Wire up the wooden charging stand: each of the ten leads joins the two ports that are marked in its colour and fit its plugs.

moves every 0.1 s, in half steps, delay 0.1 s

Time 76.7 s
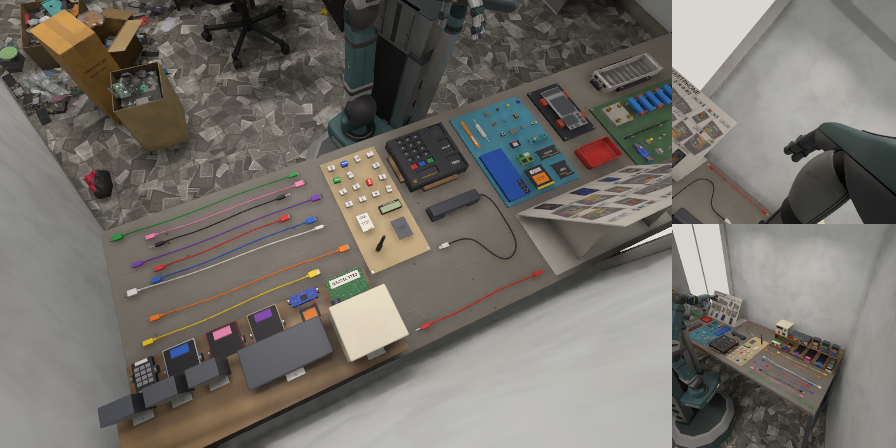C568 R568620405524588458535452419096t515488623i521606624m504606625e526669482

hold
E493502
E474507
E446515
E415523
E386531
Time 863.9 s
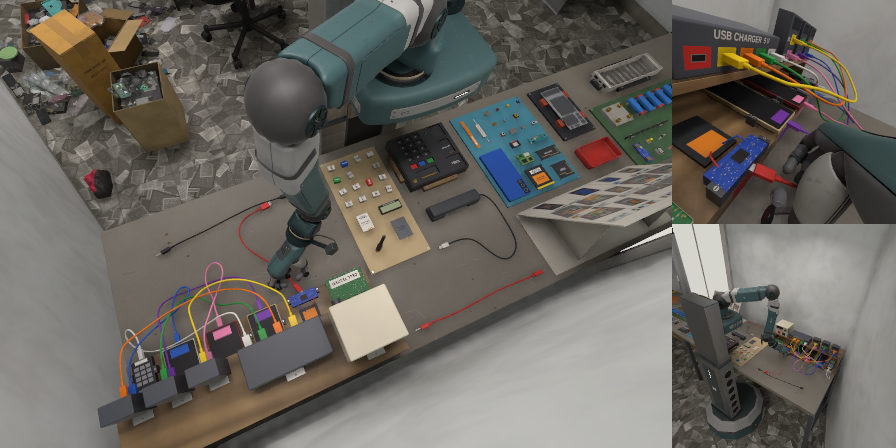C568 R481718297518593467412500453010t518529606i518564608m506543574e490583323

R502500499
Ri501495500
Rt500501500i501495500
Rt500501500i501495500
Rt500502500i500495500
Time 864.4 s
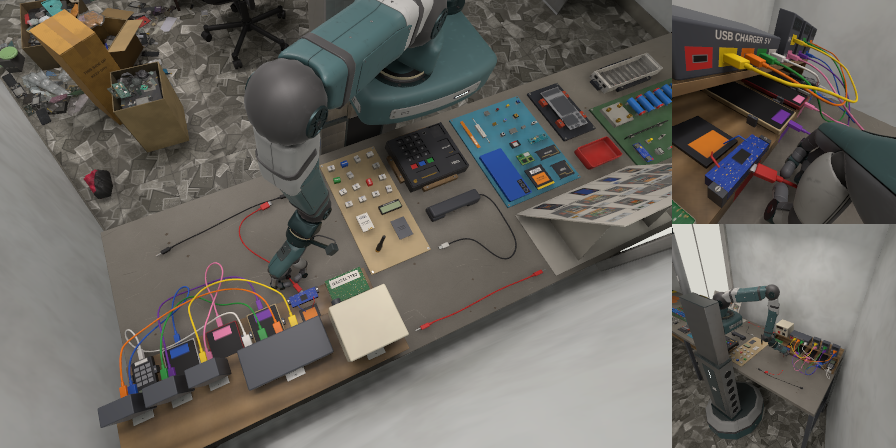C568 R481718297518593467412500453001t518534606i519557608m506543574e490583323

Rt500503500i500495500
Rt500503500i500495500
Rt500504500i501495499
Rt500501499i500497499
Rt500504498i501495497m500500497
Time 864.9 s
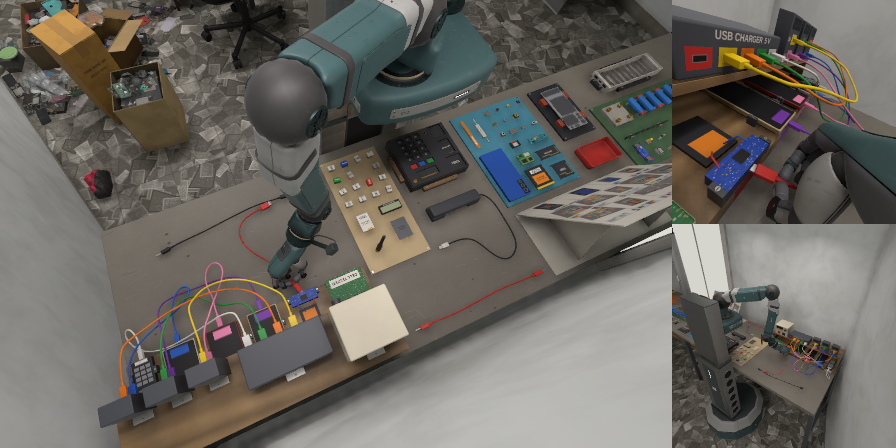C568 R481718297518593467412500453000t518536607i519553609m506543574e490583323

Rt501506497i502493496
R503498500499502498500t501506497m500500497
R504496502499504496500t501506497m500500497
R504494502498506494500t501507496i500493495m500500497
R505494504498508491500t501508496i500492495m500500497
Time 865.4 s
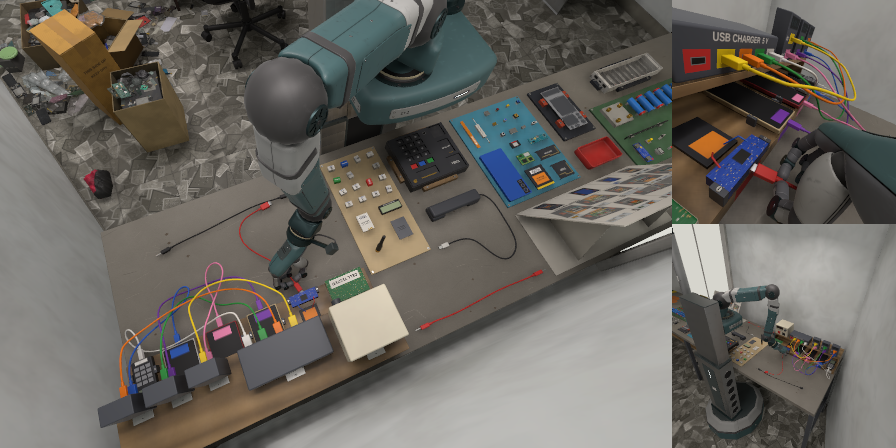C568 R482717298520592466410503456000t518537606i521552608m506543569e490582323

R505492504498510491500m500500497
R507492502498510491500m500500497
R507492500497510492500i496494496m500500497
R509494498497508492500
Rm500501498
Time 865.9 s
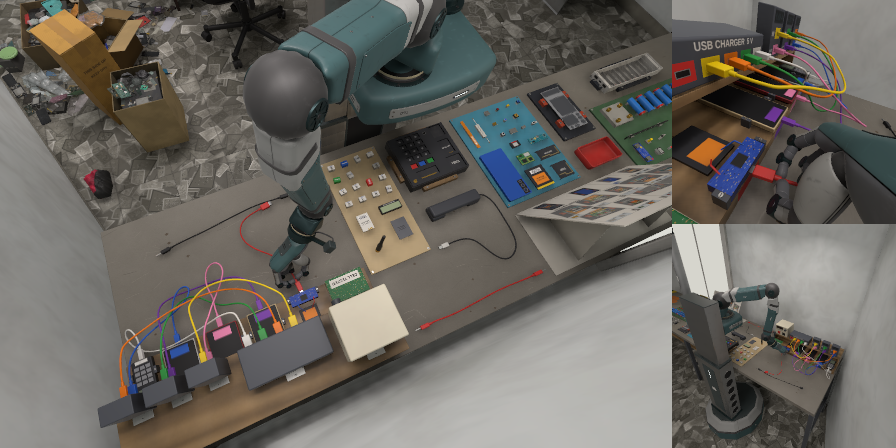C568 R484716298524589462407509464000t517538606i519552608m506543565e491580323

R500498500
hold
Ri502492495m500501498
R502500499t502509496i502490494m500500499
R502500499t503516491i503484489m500500501
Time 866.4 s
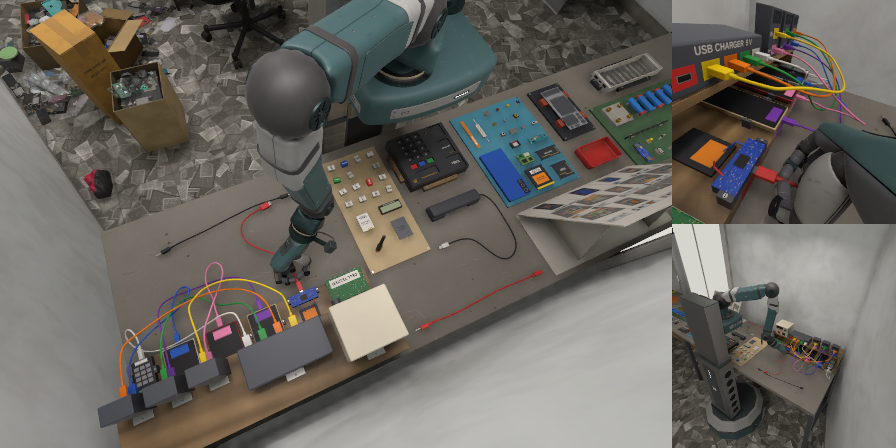C568 R484715299524589461407510465000t517538606i521553608m506545563e491580323

R503500498t504521486i503479483m500500501
R504500495t504521486
R502500493500498500500m500500499
R503500490
R502502489i505480485
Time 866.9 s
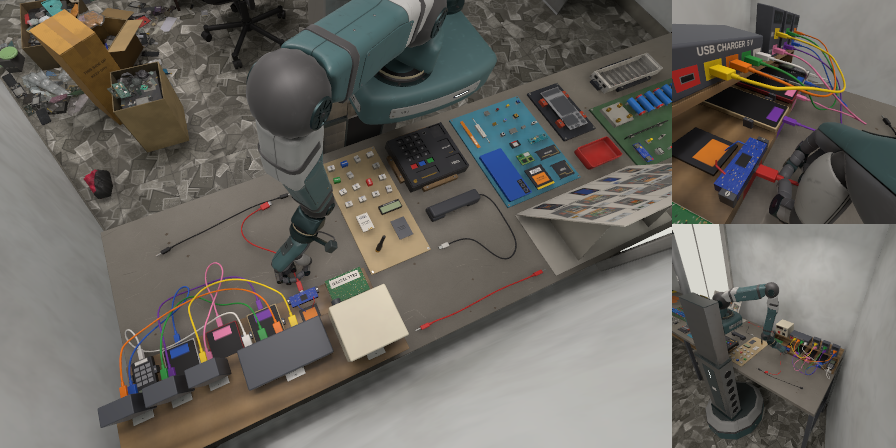C568 R485715298525589461407510464000t516539604i519552607m506545563e491580323

hold
hold
R502502489501498502500
hold
hold
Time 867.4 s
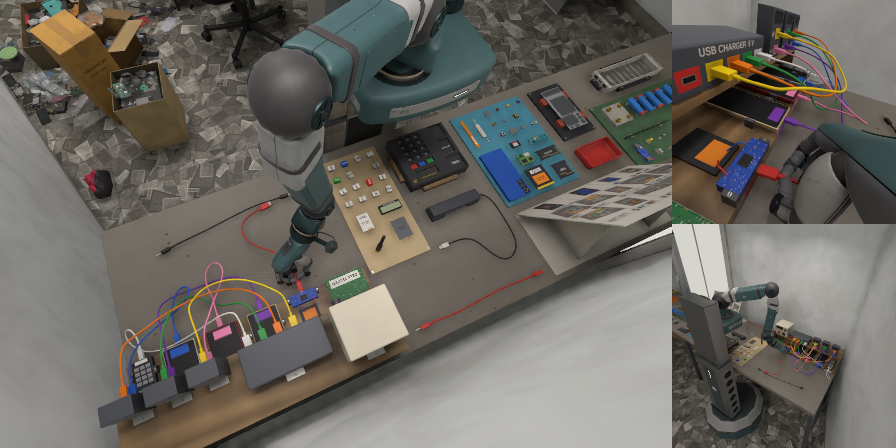C568 R485715298525589461407511464000t517540603i519552607m506545563e492579322

R498506491
R498508491
R498508491
R497508492
R497508492
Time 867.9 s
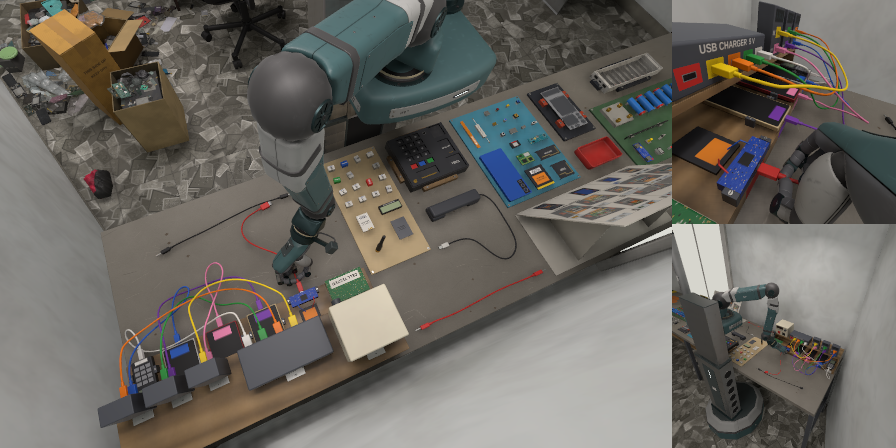C568 R485716298525589461407510464000t516541603i519552607m506545563e492581322

R498506494
Rt504518489i504482485
hold
hold
R497500500
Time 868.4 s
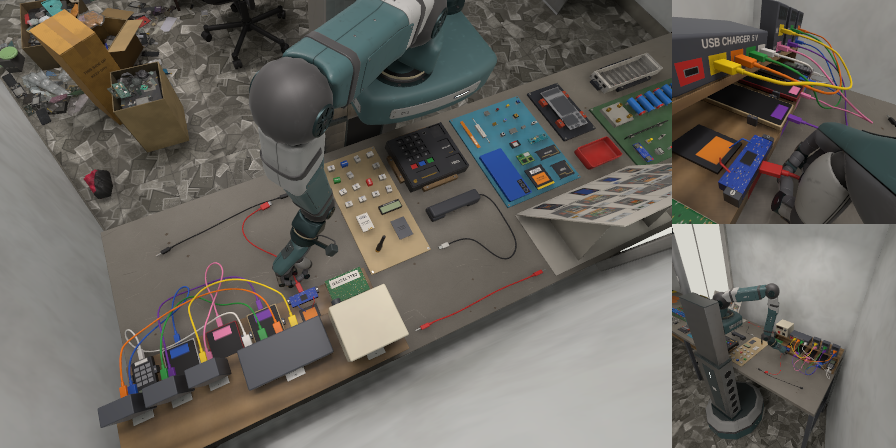C568 R485717297525589462408510463000t516543603i520549607m506545562e492581322

R495500504498502501500t504512493i503488490m500500502
R494498505497502502500t503499501i500502498m500499507
R495496506496500505500t502490503i498513501m500499510
R498494507495498506500t502488504i498514501m500499509
R499494506495498506500t500490503i498513500m500500507
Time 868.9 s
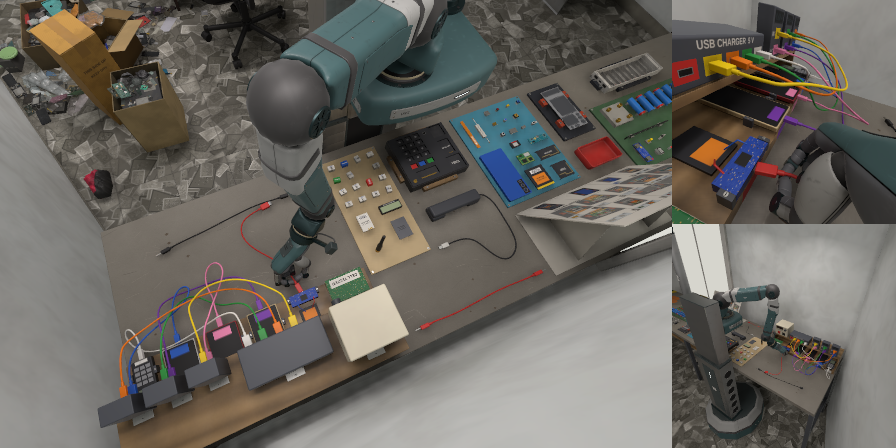C568 R484717298522589459407506463000t518536606i518559608m506543571e490583322

R501490502493498508500t500495501
R502488499492498509500t500498499i500501500
R502492499i500498500
hold
hold
